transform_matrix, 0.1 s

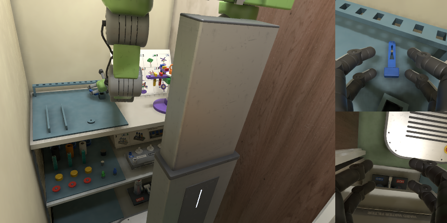R 215 -186 610, -21 0 -98, -17 99 3, 50, tips 18 -33 147, 18 33 147, -18 33 147, -18 -33 147. L 700 171 886, 76 33 -56, 40 -92 0, 44, tips 19 30 147, 18 -30 146, -18 -30 147, -18 30 147. Base. Camera -535 403 1469, 74 -46 -49, -46 -88 13
right matrix: -0.964 -0.168 -0.208 0.215 -0.171 0.985 -0.002 -0.186 0.206 0.033 -0.978 0.610; gripper: 0.050; thumb: 0.018 -0.033 0.147; index: 0.018 0.033 0.147; middle: -0.018 0.033 0.147; ring: -0.018 -0.033 0.147
left matrix: 0.515 0.396 0.761 0.700 0.221 -0.918 0.329 0.171 0.829 -0.001 -0.560 0.886; gripper: 0.044; thumb: 0.019 0.030 0.147; index: 0.018 -0.030 0.146; middle: -0.018 -0.030 0.147; ring: -0.018 0.030 0.147
base: 0.000 0.000 0.000

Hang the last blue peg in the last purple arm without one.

right matrix: -0.964 -0.168 -0.208 0.215 -0.171 0.985 -0.003 -0.186 0.206 0.033 -0.978 0.610; ring: -0.018 -0.034 0.147
left matrix: 0.515 0.394 0.761 0.705 0.220 -0.919 0.326 0.171 0.828 -0.001 -0.560 0.876; gripper: 0.045; thumb: 0.019 0.030 0.146
